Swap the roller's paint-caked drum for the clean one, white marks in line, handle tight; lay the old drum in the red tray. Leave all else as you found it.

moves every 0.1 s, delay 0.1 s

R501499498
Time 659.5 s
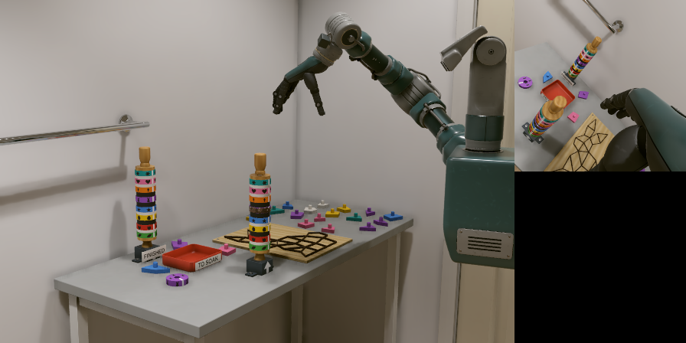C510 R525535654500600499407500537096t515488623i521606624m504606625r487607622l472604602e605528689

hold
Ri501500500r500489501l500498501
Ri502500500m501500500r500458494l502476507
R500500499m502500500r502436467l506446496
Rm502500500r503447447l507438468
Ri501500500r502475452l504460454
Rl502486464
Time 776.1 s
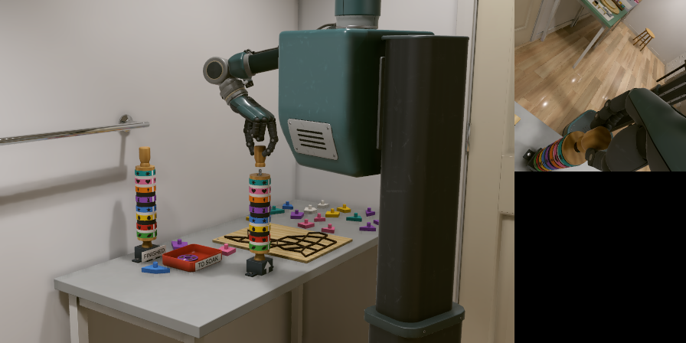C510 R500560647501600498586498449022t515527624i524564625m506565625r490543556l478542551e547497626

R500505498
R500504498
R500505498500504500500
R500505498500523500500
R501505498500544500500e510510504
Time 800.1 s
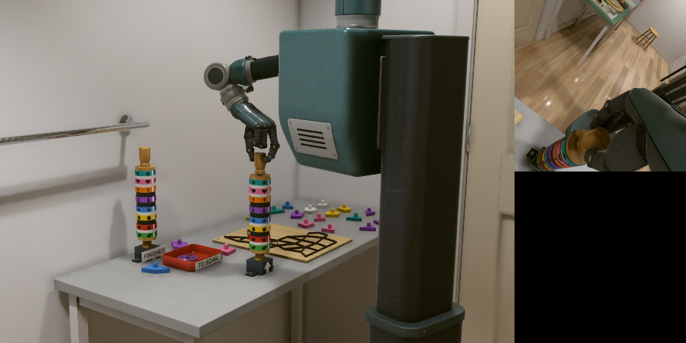C510 R500563647500600500577500437024t514527624i524564625m506567625r490540566l479539559e550502627

R500500498500553500500t502511498i499496499m500494499r500500497e518508504
R500500498500558501500t501511497i499495499m499493498r500500497l501501497
R500500498501560500500t501512497r500500497e540502506
R500501498501560500500t501513497i499493498m499492497r500500497l500500498
R499501498501560500500t501514496i499493498m500491497r500500497l500500498
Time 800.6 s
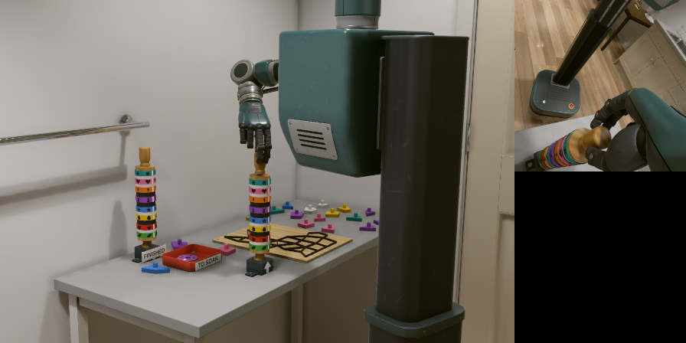C510 R500563647501600500484500401023t515528624i524565625m506567625r490540561l479540555e568504630

R499501498501560501500t501515496i498492498l500500498e559498497
R499500499501559501500r500501497l500501498
R499501499501556500500l500501498e549489490
R499501499501554500500
R499501499501547501500
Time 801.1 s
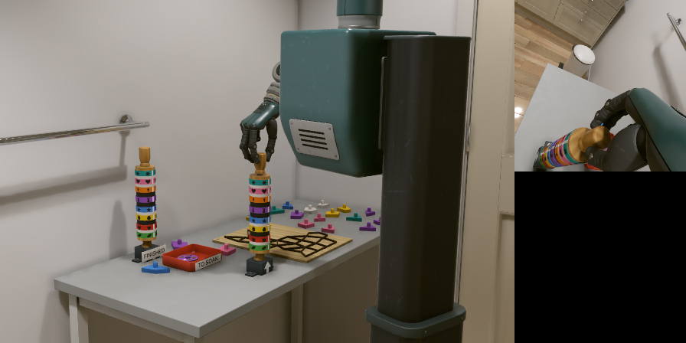C510 R500563646501600499410501456022t515528624i524565625m506566625r491540557l479540552e594499626

R499500499501539501500r499501499l500501499e521484491
R499500500501534500500
R499500500501533500500
R499500500501532500500t500516496i499493498r500502499
R499500499501531500500e500496499
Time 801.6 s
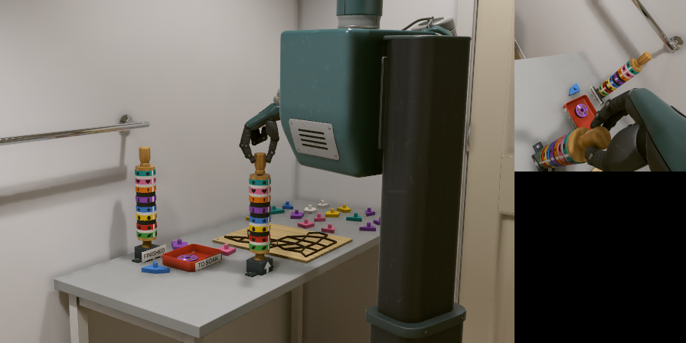C510 R500563646500600500403500523022t516528624i524564625m506566625r490541556l478541551e600490623

R500501500501531499500e501511502
R500500500501534499500e498520505
R500500500501540500500e492525507
R500500501501546500500
R500500500501552500500
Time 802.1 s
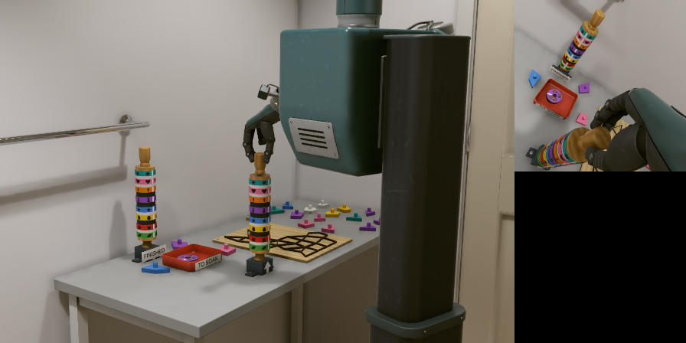C510 R500564646500600499435500576022t515528624i524564625m506566625r490543556l478541551e596498626

R499500500501557500500
R500499500501560500500e447498509
R500499500500560499500e442494505
R500499500500560499500
R501500499500560499500e448495498
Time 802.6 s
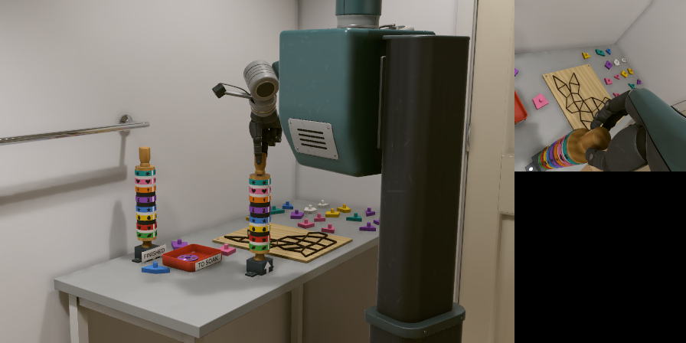C510 R500564647499600499533501594022t514527625i524564625m506566625r490543556l478541551e570497629

R501500498500561499500e449483493
R501499498500560498500e452478489
R500499498500543499500e467486491
R500499498500519499500
hold
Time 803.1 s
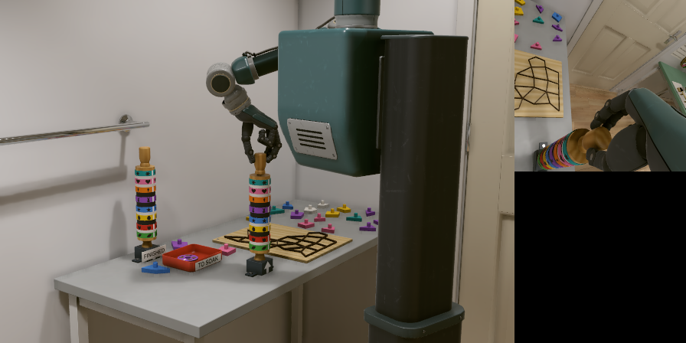C510 R500564647500600500595500530022t514528624i524564625m506566625r490543556l478541551e552490626

Rt502512497i499496499m500492497
Rt501510497m500493497
R500499498501498500500t500505499i500498500m500497499
R500499498501496500500t499500500i500500499m500501500
R500499498501487500500t500499500i500501500
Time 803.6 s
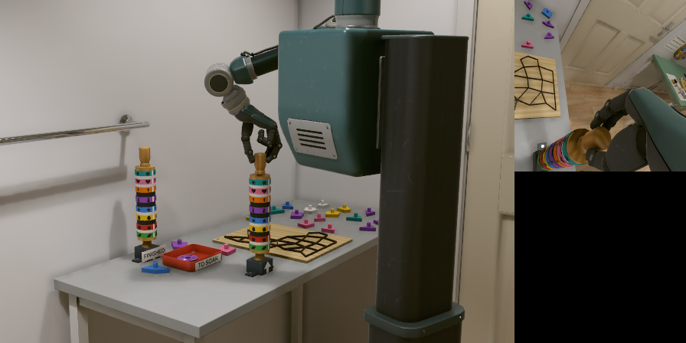C510 R500564647500600500594500533025t514526625i524565625m506567625r490543556l478541551e552490626

R500499498501475501500t500499500i500502500m500502500
R500499498501461502500t500498500i500502500m500502500e522488501
R501499498502449502500t500497500i500504500m500504500
R501499498502442502500t500496500i500505500r500498504l500500503
R500500499501440503500t501497500r500499504l500499503e554496501
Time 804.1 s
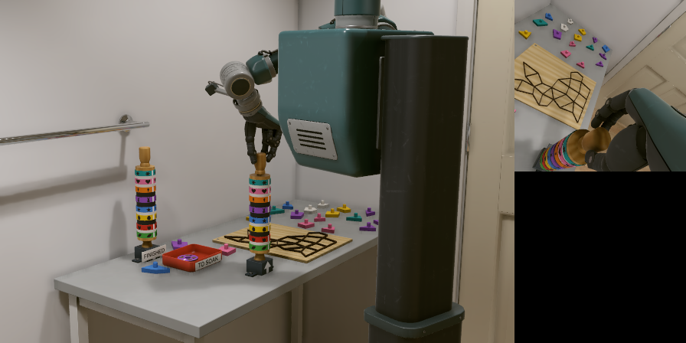C510 R500564647496600502547500588032t514523625i524569625m506571626r490542556l478541551e567485627

R500500499500440503500t501499500r500498507l501498506e562509500
R500500498500441503500l500499503
R501500499499446503500r500500504
R500499500499452504500r500500502l500500502
R499500500498457503500r500500502
